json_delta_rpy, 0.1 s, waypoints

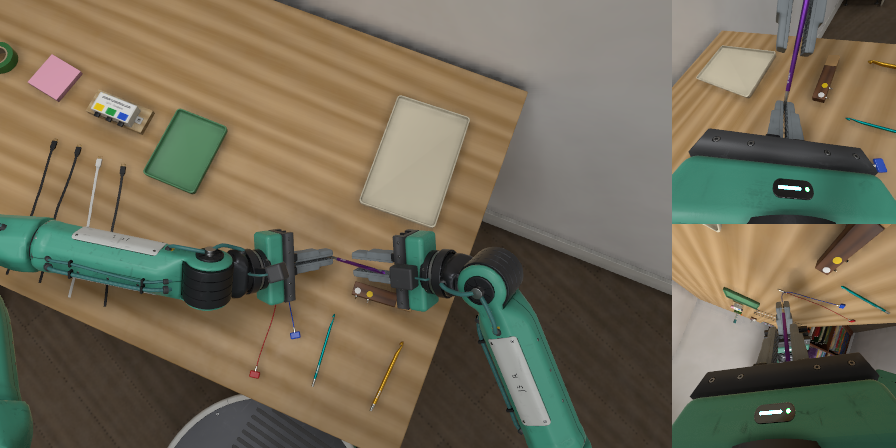R 564 75 125, -26 79 -56, -70 -55 -46, 18. L 549 138 72, 66 -53 -54, -75 -51 -42, 4. Camera 414 23 927, 22 15 -96, 54 -84 0

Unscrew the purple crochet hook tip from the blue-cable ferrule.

{"right": {"position": {"x": -3.1, "y": -1.5, "z": -0.2}, "rotation": {"roll": -4.9, "pitch": 18.1, "yaw": -21.2}}, "left": {"position": {"x": 0.4, "y": -0.6, "z": 0.2}, "rotation": {"roll": -0.1, "pitch": 0.5, "yaw": 0.2}, "grip": 0.00}}
